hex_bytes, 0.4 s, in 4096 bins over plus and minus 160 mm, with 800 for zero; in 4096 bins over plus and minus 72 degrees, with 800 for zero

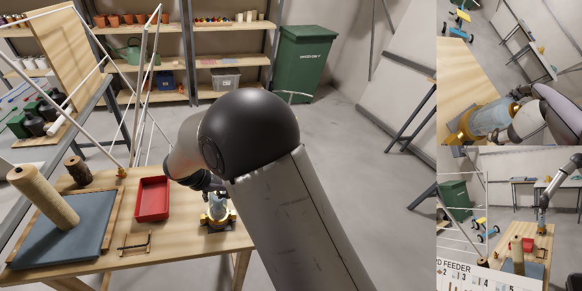R 0 506 351, 0 100 1, 96 0 29, 60, tips 12 3 104, 20 75 105, 5 76 105, -8 34 55. Base. Camera 652, 0 66 75, 100 0 0

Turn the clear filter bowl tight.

8077F680180080A35341E800800800800800800800800800800800800800800800
